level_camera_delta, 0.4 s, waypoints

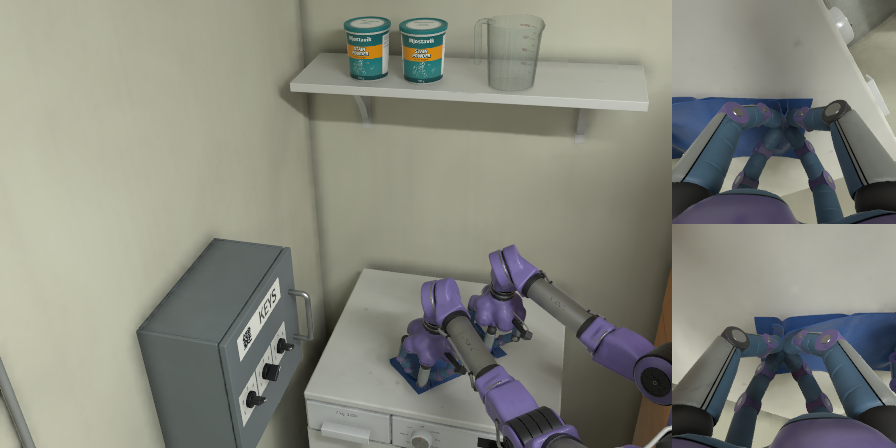R 317 1195 1391, -9 98 19, -94 -15 31, 4, tips 0 -14 174, 11 0 173, 0 10 173, -9 -2 172. L 145 1215 1303, -12 98 17, -27 13 -95, 15, tips 0 18 175, 16 0 174, 0 -17 174, -15 0 174. Camera 2087, -3 51 86, 100 6 0

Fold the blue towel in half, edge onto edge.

R500500500500500500496t500509494i487500491m500486491r511501492 L503501498500500498496t500498500i498500500m500502500r502500500
